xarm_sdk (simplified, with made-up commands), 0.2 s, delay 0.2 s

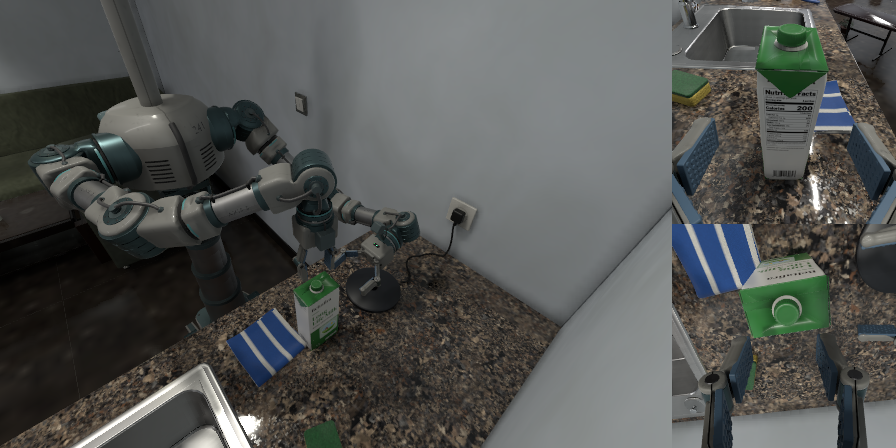R 562 58 268, 0 -1 -100, 20 98 -1, 50. L 568 146 163, -7 -96 -26, -100 7 0, 96. Base. Camera 886 -209 735, -54 54 -64, 69 72 2
right.set_servo_cartesian([562.3, 58.1, 267.9, -179.4, 0.3, 168.4])
right.set_gripper_position(447)
left.set_servo_cartesian([567.7, 146.0, 163.1, -179.6, -75.1, -94.5])
left.set_gripper_position(850)
base.move(0.0, 0.0, 0.0)

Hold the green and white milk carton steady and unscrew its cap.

right.set_servo_cartesian([559.9, 59.4, 258.2, -179.5, 0.0, 137.8])
right.set_gripper_position(409)
left.set_servo_cartesian([558.8, 99.3, 133.2, -179.5, -75.1, -94.6])
left.set_gripper_position(779)
base.move(0.0, -0.1, 0.0)
